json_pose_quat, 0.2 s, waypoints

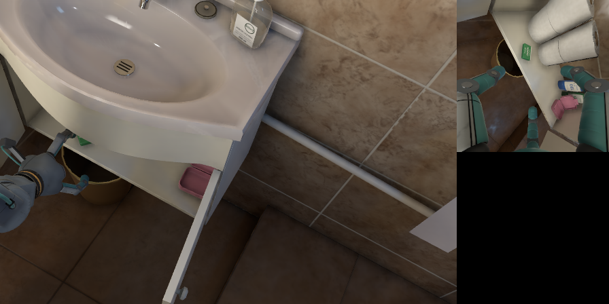R 566 164 133, 76 12 -64, 45 -81 38, 102, tips 0 -59 146, 51 29 147, -51 29 147. Camera 187 -256 1124, 51 10 -85, 45 -88 17
{"arm": {"position": [0.566, 0.164, 0.133], "rotation": [0.077, 0.854, 0.302, 0.416], "gripper": 0.102, "thumb": [0.000, -0.059, 0.146], "index": [0.051, 0.029, 0.147], "middle": [-0.051, 0.029, 0.147]}}

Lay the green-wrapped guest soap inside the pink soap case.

{"arm": {"position": [0.582, 0.170, 0.122], "rotation": [0.081, 0.855, 0.301, 0.415], "gripper": 0.077, "thumb": [0.000, -0.045, 0.146], "index": [0.040, 0.023, 0.147], "middle": [-0.040, 0.023, 0.147]}}
